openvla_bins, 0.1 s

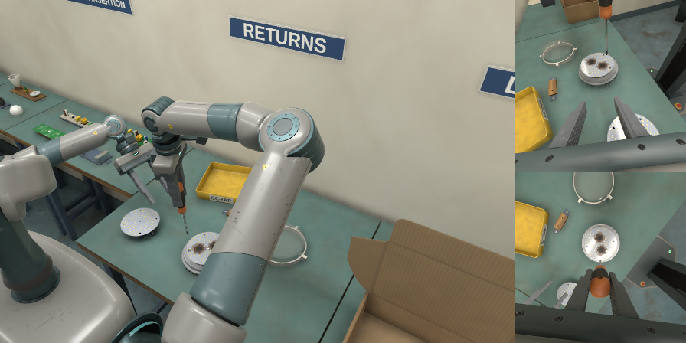R -211 69 1031, 2 75 66, -11 66 -75, 33. L -314 78 1231, 54 84 8, -67 48 -57, 56. Base. Camera 968, -1 -78 -63

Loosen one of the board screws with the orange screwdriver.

128 135 133 128 128 128 0 128 128 128 128 128 128 112 128 128 128
